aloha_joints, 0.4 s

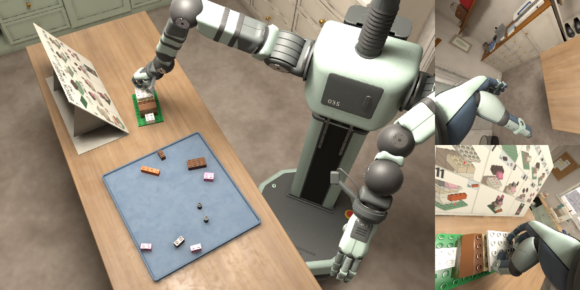R joints 150 59 -70 101 0 20 20, 113 -701 86, 0 -1 -100, -10 -100 1, 16, tips 14 19 91, 14 59 92, 5 37 56, -8 35 50. L joints 152 4 31 94 32 -22 -2, 571 92 390, 0 0 -100, -100 0 0, 81, tips 13 10 103, 18 -89 104, 3 -89 105, -11 -90 102. Torso joints 793. Base. Camera 996 -12 1280, -53 -23 -82, -41 91 0
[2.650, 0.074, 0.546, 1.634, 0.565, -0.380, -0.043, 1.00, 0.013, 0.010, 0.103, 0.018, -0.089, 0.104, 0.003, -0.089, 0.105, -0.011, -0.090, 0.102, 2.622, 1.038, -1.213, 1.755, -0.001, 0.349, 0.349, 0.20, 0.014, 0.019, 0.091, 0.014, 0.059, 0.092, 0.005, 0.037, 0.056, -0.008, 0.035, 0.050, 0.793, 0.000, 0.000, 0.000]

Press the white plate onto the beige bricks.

[2.651, 0.074, 0.546, 1.634, 0.565, -0.380, -0.042, 1.00, 0.013, 0.010, 0.103, 0.018, -0.089, 0.104, 0.003, -0.089, 0.105, -0.011, -0.090, 0.102, 2.619, 1.051, -1.210, 1.751, -0.008, 0.367, 0.339, 0.02, 0.014, 0.022, 0.090, 0.015, 0.055, 0.091, 0.005, 0.037, 0.056, -0.008, 0.035, 0.050, 0.793, 0.000, 0.000, 0.000]
